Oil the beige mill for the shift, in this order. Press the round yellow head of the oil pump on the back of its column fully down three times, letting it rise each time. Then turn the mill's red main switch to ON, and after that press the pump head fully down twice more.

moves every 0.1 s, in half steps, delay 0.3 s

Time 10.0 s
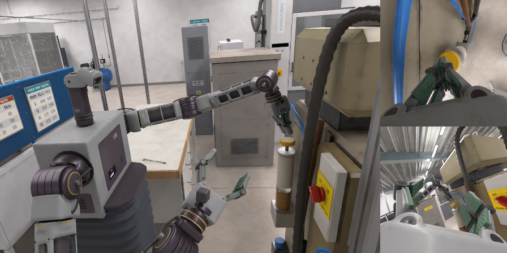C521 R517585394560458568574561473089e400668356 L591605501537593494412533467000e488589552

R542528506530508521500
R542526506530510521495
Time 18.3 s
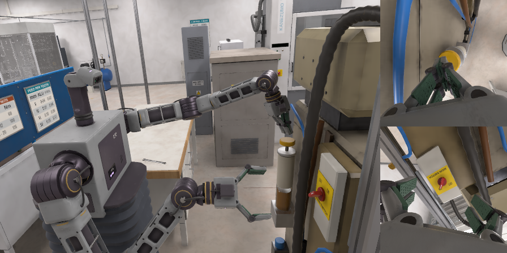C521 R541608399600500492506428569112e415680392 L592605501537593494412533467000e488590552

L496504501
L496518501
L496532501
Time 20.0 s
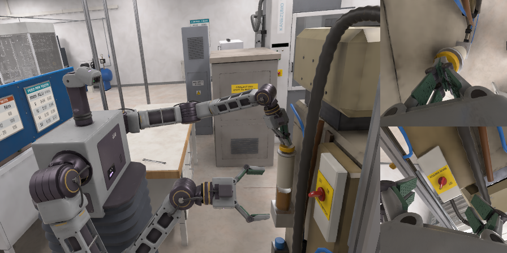C521 R541607398600500492506428569112e415680392 L591619501538592495412535468000e488596555

R496496501 L496468501
L496494501
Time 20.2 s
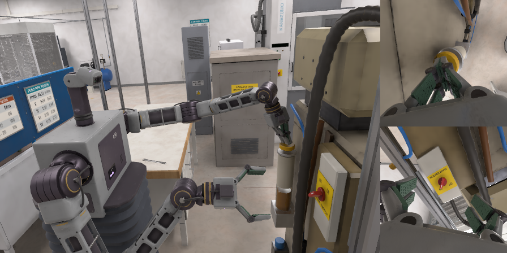C521 R542608398600500492506428569112e415680392 L591614501537593494412534467000e488593554

L498518501
L498536501
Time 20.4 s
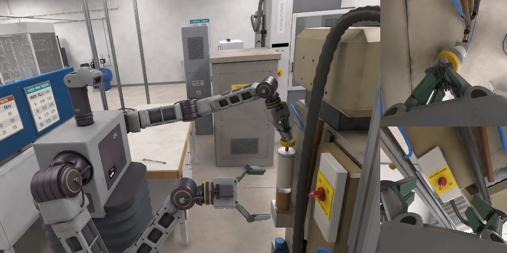C521 R541607398600500492506428569112e415680392 L591610501537593494412533467000e488592553

L496542501
L496546501
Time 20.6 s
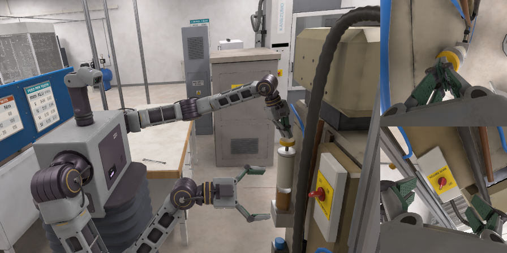C521 R541607398600500492506428569112e415680392 L591611501537593494412533467000e488593554

L496542501
L498540501
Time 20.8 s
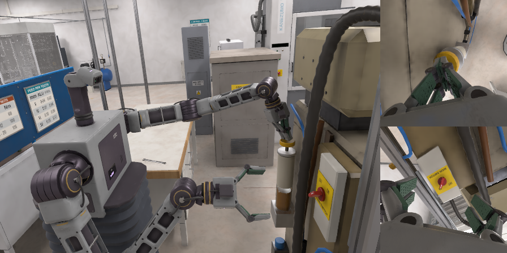C521 R541607398600500492506428569112e415680392 L591614501538592494412534467000e488595555

L498536501
L498534501
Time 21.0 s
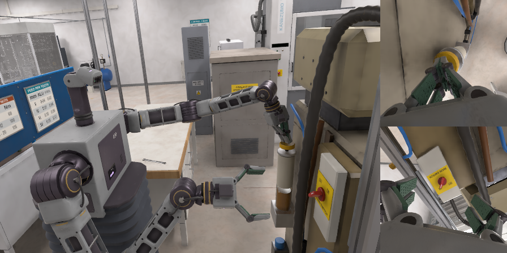C521 R541607398600500492506428569112e415680392 L591617501538592494412534467000e488596556

hold
hold
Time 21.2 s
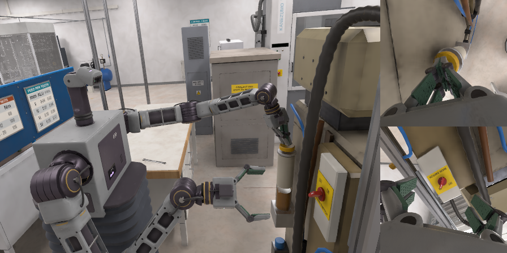C521 R541607398600500492506428569112e415680392 L591619501538592494412535467000e488597556

L498512501
L498490501
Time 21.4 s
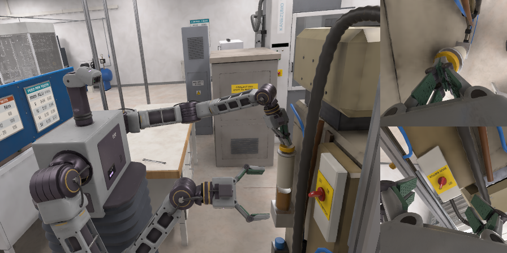C521 R541607398600500492506428569112e415680392 L591619501539592494412535468000e488597556

L496460501
L489438502
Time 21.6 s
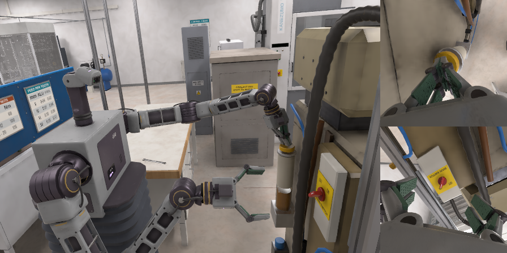C521 R541607398600500492506428569112e415680392 L591619501539592495412535468000e488596555

L477424503
L460414503498500500540
